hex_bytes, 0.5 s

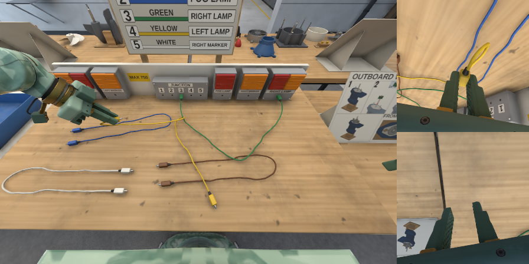R 468 303 133, -3 99 14, -98 0 -20, 30. L -273 329 298, 47 87 16, -33 0 94, 13. Base. Head 0 53. Camera 428, 0 80 60, 100 0 0

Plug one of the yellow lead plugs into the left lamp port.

800800800800800800BACA98BA16545C6803435FFF800800800800800
